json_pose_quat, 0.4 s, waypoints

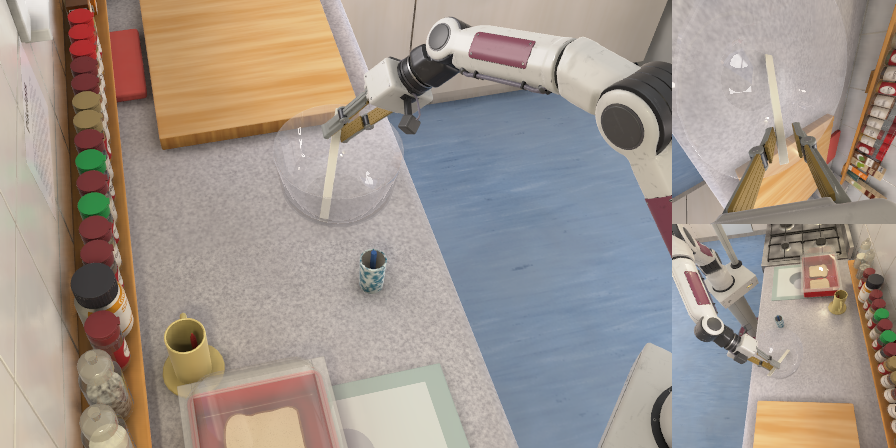R 757 -142 113, 59 25 -77, 47 67 58, 30. Camera 248 727 1117, 31 -54 -78, -85 -52 1
{"arm": {"position": [0.757, -0.142, 0.113], "rotation": [0.248, 0.332, 0.879, 0.235], "gripper": 0.030}}

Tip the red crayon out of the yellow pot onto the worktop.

{"arm": {"position": [0.731, -0.144, 0.149], "rotation": [0.247, 0.328, 0.882, 0.230], "gripper": 0.033}}
